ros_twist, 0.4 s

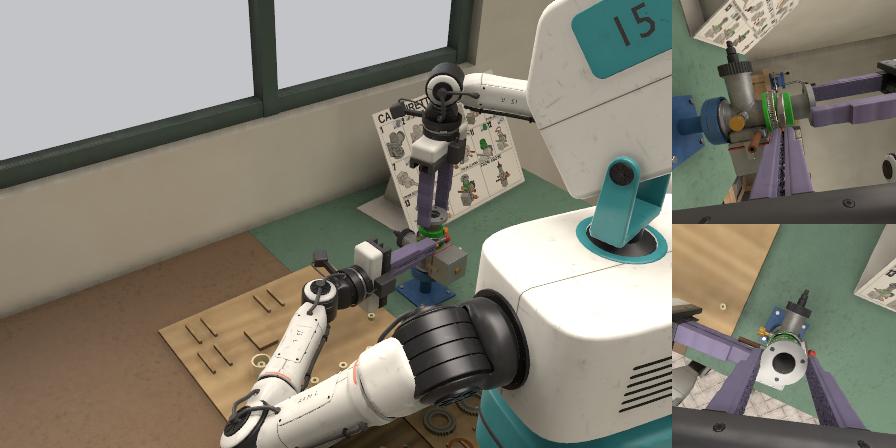R 544 -25 197, 0 0 -100, 55 -83 0, 57. L 504 3 148, 30 -95 0, -3 -1 100, 3. Base. Camera -437 557 914, 78 -30 -55, -36 -93 1

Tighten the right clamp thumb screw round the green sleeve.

right_twist: {linear: {x: 0.000, y: 0.000, z: 0.000}, angular: {x: 0.00, y: 0.00, z: 0.00}}
right_gripper: {position: 0.047}
left_twist: {linear: {x: 0.002, y: 0.001, z: -0.006}, angular: {x: 0.58, y: -1.88, z: 0.00}}
left_gripper: {position: 0.000}
cmd_vel: {linear: {x: 0.000, y: 0.000}, angular: {z: 0.000}}
